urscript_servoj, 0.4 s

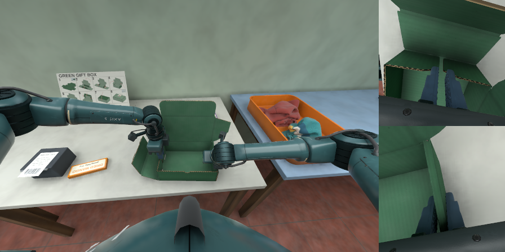R joints 73 36 -103 114 -143 74 -88, 453 -110 36, 49 0 -87, -1 -100 0, 14. L joints 94 32 -113 100 -90 69 -24, 450 126 79, 0 0 -100, 100 -1 0, 12. Torso joints 386. Base. Head 0 41. Camera 112 0 542, 75 0 -66, 0 -100 0
servoj([1.2740, 0.6198, -1.7979, 1.9943, -2.4911, 1.2988, -1.5346]) # right
rq_move(222) # right
servoj([1.6459, 0.5559, -1.9720, 1.7403, -1.5678, 1.1986, -0.4130]) # left
rq_move(227) # left
set_torso([0.386])
set_base([0.000, 0.000, 0.0000])
set_head([0.0009, 0.7201])

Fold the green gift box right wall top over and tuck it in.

servoj([1.2757, 0.6390, -1.8005, 1.9930, -2.4774, 1.2843, -1.5541]) # right
rq_move(243) # right
servoj([1.6332, 0.5502, -1.9781, 1.7255, -1.5703, 1.1923, -0.4193]) # left
rq_move(225) # left
set_base([0.000, 0.000, -0.0002])
